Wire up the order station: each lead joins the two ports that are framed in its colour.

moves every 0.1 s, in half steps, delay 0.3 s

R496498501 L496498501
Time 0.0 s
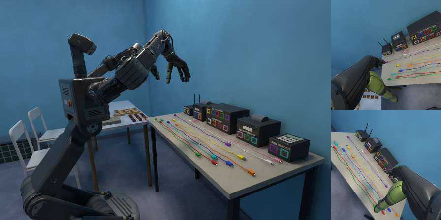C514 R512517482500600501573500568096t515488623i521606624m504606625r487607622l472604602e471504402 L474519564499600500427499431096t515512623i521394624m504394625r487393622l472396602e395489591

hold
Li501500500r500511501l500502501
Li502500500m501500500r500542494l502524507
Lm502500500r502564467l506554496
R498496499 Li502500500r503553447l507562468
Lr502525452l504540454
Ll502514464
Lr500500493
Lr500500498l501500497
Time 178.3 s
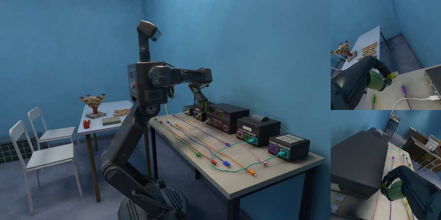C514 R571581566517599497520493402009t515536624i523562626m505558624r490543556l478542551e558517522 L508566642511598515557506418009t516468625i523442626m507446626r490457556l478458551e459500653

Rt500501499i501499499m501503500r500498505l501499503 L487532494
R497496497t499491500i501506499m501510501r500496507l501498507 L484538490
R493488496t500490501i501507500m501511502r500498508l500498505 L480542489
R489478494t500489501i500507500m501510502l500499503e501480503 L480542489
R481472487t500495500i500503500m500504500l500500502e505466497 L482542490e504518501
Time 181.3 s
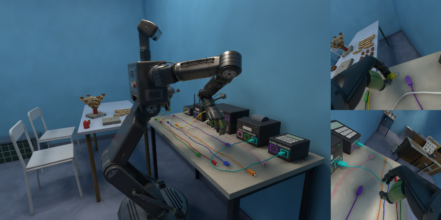C514 R568587469511599494516493402028t515525624i524568625m506568625r490540566l478539560e566502437 L498594637511598515556506418008t517468625i524443626m509447626r490457556l478458551e462510654

hold
hold
hold
R499498502 L500500500t502475491i498513495m500512493
Lt502474491
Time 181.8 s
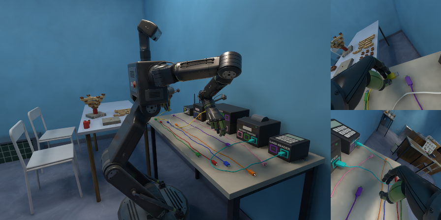C514 R568588468511599494516492401028t515525624i524568625m506568625r490540566l478539560e566502436 L498594637511598515556506418009t515468625i524442626m505447627r490457556l478458551e463510654

hold
L498498499t502473490i497513495
Lm499513493
Lt502472490
L507500504t502471489i497514494
Re500500500 L523506512500502500500e506510500
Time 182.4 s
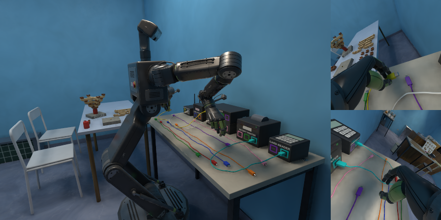C514 R568588469511599494515492401028t515525624i524568625m506568625r490540566l478539560e566502437 L498594638511598515556506418008t515468625i525443626m506447626r490457556l478458551e463510654

L544514519500506500500m501514492e518514498
L564520528500508500500t503470488
L573520533500508500500t503469488i496514494
L566516531500506500500i496515494
L554512522
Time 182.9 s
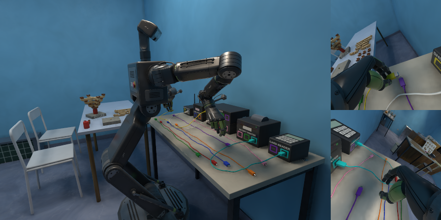C514 R568588469511599494516492402028t515525624i524568625m506568625r490540566l478539560e566502437 L506597641511598514554506416008t515468625i525443626m504447626r490457556l478458551e465512653

L541508516501502498500
L530504512
L520502509
L511500504
L504498501
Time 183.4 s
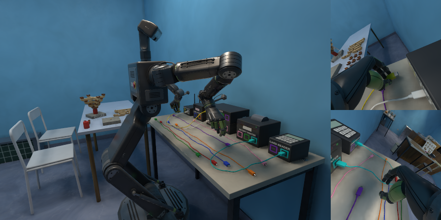C514 R568588469511599494516492401028t515525624i524568625m506568625r490540566l478539560e566502437 L522601648511598514551506414008t515468625i524443626m503448626r490457556l478458551e475513651

hold
hold
L508500507500504500500
L519502513500508500500
L523500512
L522498510
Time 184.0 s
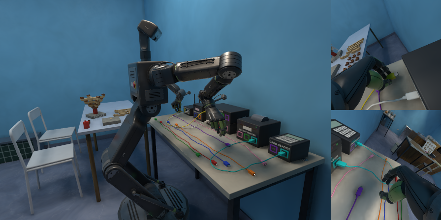C514 R568588469511599494516492401028t515525624i524568625m506568625r490540566l478539560e566502437 L524602649512598514550506414008t515468625i524443626m503448626r490457556l478458551e477513651

L519496506
L513496504
L508496503
L503494499
L503492497
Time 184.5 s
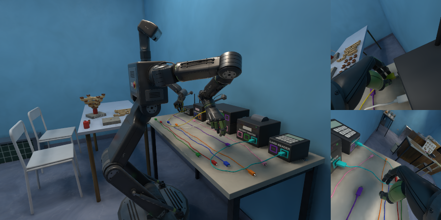C514 R568588469511599494515492401028t515525624i524568625m506568625r490540566l478539560e566502437 L530602652512598513547506412008t515468625i524443626m503448626r490457556l478458551e480514650

L505494497
hold
L506496500
L509496503
L511496504
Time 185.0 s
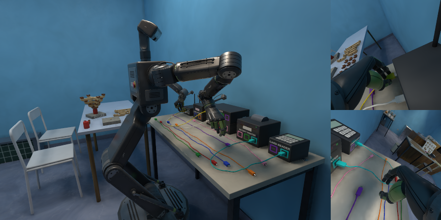C514 R568588469511599494516492402028t515525624i524568625m506568625r490540566l478539560e566502437 L531601652512598513548506412008t515468625i524443626m503448626r490457556l478458551e481513649

hold
hold
L514496503
L518494504
L520492503
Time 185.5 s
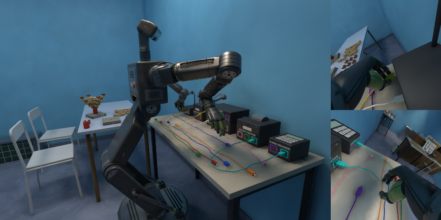C514 R568588469511599494516493402028t515525624i524568625m506568625r490540566l478539560e566502437 L531601652511599513548506412008t514468625i524443626m503448625r490457556l478458551e481514649

L524492504
L528492505
L530494506
L529494508
L528494510
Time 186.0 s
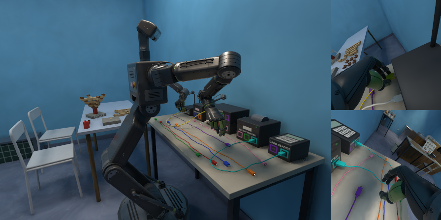C514 R567587469511599494516493402028t515525624i524568625m506568625r490540566l478539560e566502437 L532601652510599513548506413008t513468625i524442626m503448625r490457556l478458551e482514649

L528494512
L529494514
hold
hold
hold
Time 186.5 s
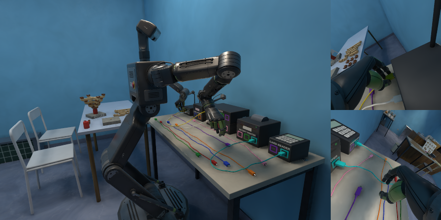C514 R567587468511599494516493401028t515525624i524568625m506568625r490540566l478539560e566502437 L532601652509599512548507413008t512468625i524442626m502448625r490457556l478458551e483514648

hold
hold
L510496501501502496500
L492496497501500498500e492490504
L485500495500500500500
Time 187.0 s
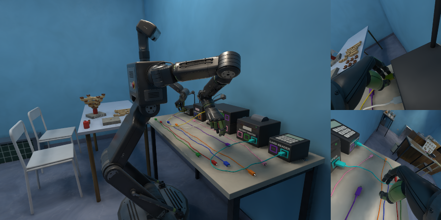C514 R567587469511599494516493401028t515525624i524568625m506568625r490540566l478539560e566502437 L532601653509599512548507413008t510467625i524442626m502446626r490457556l478458551e483514649

L483498494
L478498490501500498500
L473498487501500496500
L474500489501502496500
L480500491499502496500
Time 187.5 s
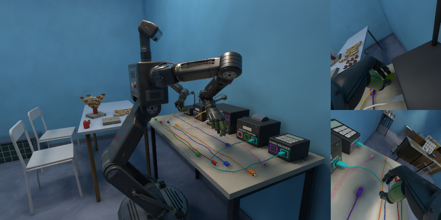C514 R568588469511599494515492401028t515525624i524568625m506568625r490540566l478539560e566502436 L531601652509599512548507412008t513468625i525442626m503447626r490457556l478458551e482512649

L485500493
L491500495501500498500
L494498498
L496498499
hold
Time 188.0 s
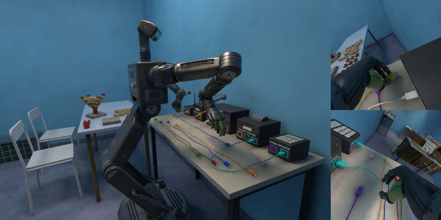C514 R568588469511599494515492401028t515525624i524568625m506568625r490540566l478539560e566502436 L525602649512598512547505412008t513468625i525442626m503447626r490457556l478458551e477513651

hold
L509498503502506494500
L521496507505510491500e496508501
L524496510e500510500
L524498510501502498500e505512497
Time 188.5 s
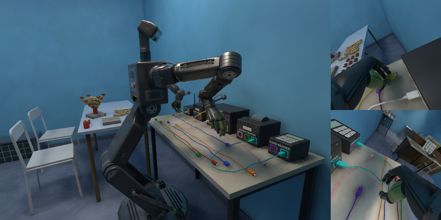C514 R568588469511599494516492402028t515525624i524568625m506568625r490540566l478539560e566502436 L524602649513598513547505412008t513468625i525442626m503447626r490457556l478458551e476513651

L519498506
L513498506
L506498500
L501494496
L501492496
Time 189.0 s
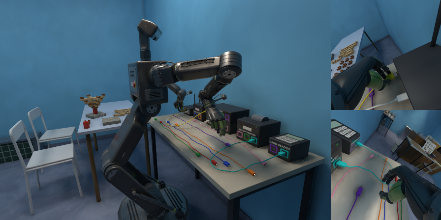C514 R568588469511599494515492401028t515525624i524568625m506568625r490540566l478539560e566502437 L531601652517598514543505410008t513468625i525442626m503447626r490457556l478458551e477515651

hold
L503496499
L504498501
L506498502
L508498503
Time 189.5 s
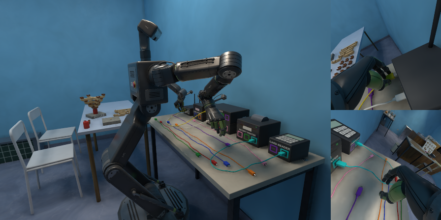C514 R568588469511599494516492402028t515525624i524568625m506568625r490540566l478539560e566502437 L532601652517598514543505410008t513468625i525442626m503447626r490457556l478458551e478515650

hold
hold
L510492501
L515490501
L517490499
